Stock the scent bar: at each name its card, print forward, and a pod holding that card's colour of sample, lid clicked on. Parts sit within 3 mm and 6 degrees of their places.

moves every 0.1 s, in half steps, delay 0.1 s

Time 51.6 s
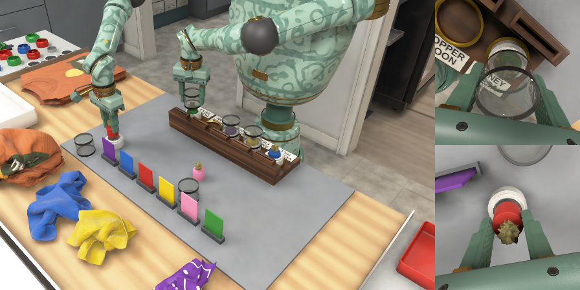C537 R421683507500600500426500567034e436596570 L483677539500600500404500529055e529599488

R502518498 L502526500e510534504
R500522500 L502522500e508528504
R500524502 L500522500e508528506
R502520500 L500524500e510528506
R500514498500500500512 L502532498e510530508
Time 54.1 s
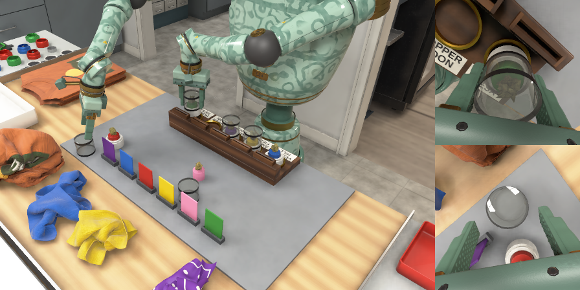C537 R404679499473596489462500593072e437596568 L483678539500600500404500528055e531604488

R496528500 L502508502
R490554498500500502500 L502518504
R488562494 L502524504
R486556492 L502522500
R490540496 L502516500
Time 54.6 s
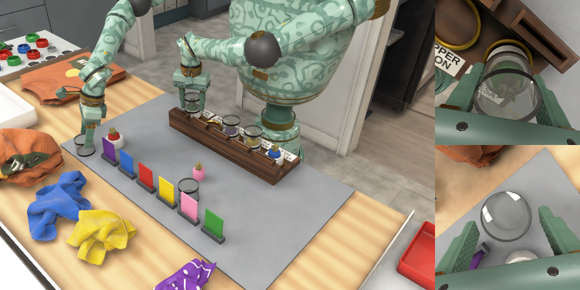C537 R401690498472595489462500592072e442604562 L483682539500600500404500528055e532607489

R494524498 L502512500
hold
R500502500 L500502500
hold
R500500500500500500476 L500502500500500500511
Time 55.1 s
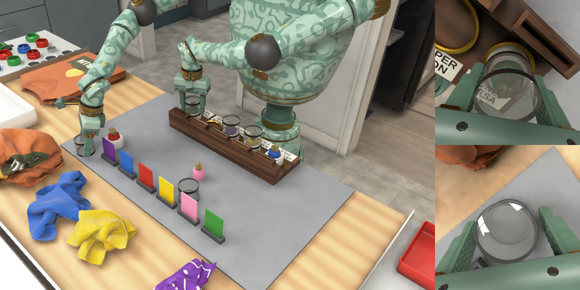C537 R400695497472595489462500592072e444607560 L483684539500600500404500528055e532607490

hold
hold
hold
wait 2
R502494500500498500490 L500494500
R504466500500490500500 L500466500
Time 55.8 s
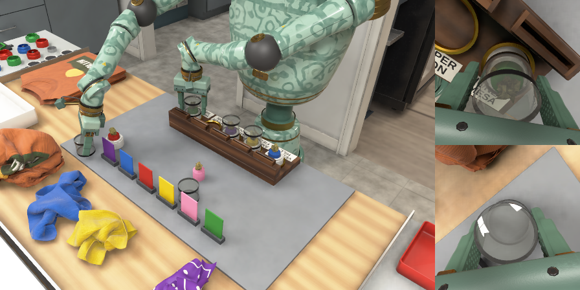C537 R400694497472595489461500592056e444607560 L483684539500600500404500528066e532607490

R508434502500480500500 L500434498500502500500
R526418511500470500500 L501416484498504500500
R547422524500466500500 L501420462498504500500
R569442532500462498500 L505450430498504500500
R581468537502464498500 L505486406496504500503
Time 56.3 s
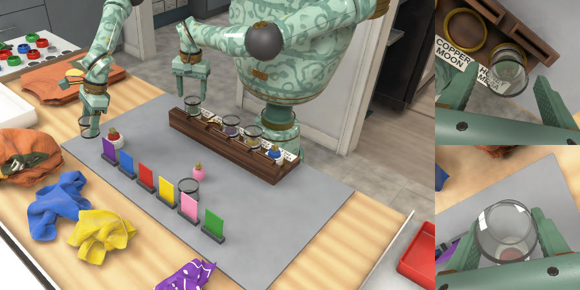C537 R410676501476595481438500578056e434593576 L483666530499600499405500531066e533596479

R569494530502470500500e490496550 L504506396496504500500
R547510522502478498500e497508530 L504514396498504502500
R526512511500488498500e499508514 L504518396498504502500
Re500502504 L504520396496506500500
L504520396
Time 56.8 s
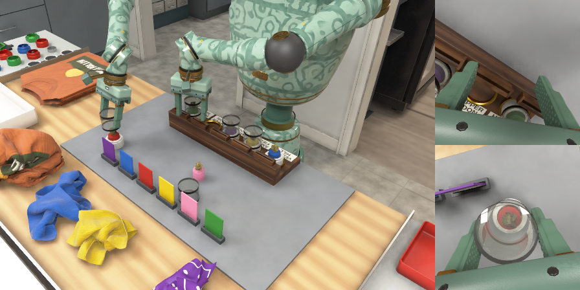C537 R421677506480595478425500567056e432593583 L484670502498600496406500535069e543597464

L506518398498504500500
L504516396496504502500
L504516396496504502503
L506518398496504502500
L504518398496504502500
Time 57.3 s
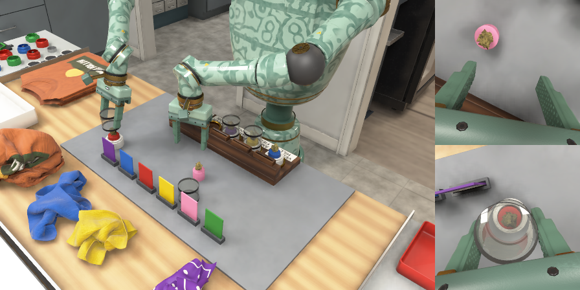C537 R421677506480595478425500567056e432593583 L484674476497600494408500538072e551600457

L504516398498504502500
L504516400496504500500
L503512424496504502500
L502508448
L501502474
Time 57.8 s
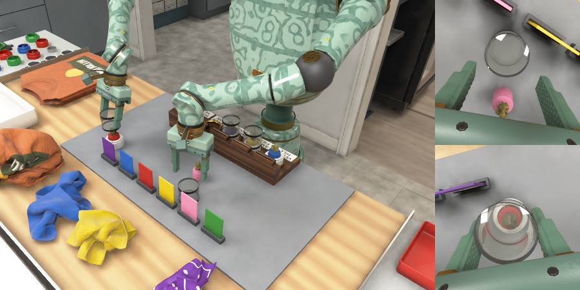C537 R421677506480595478425500567056e432593583 L485679451496600492409500542072e557602454

hold
hold
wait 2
R502510500 L498526500500502498500
R502524500 L496552500
R500536500 L496562498
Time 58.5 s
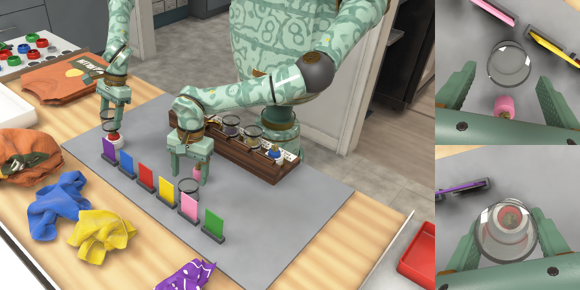C537 R421678506480595478426500567056e433593583 L485681449496600491409500542072e556604455

R500538500 L498554496498500500500
R502534500 L500538496
R500526500 L500522500498500502476
R502520500 L502510500
R502520500
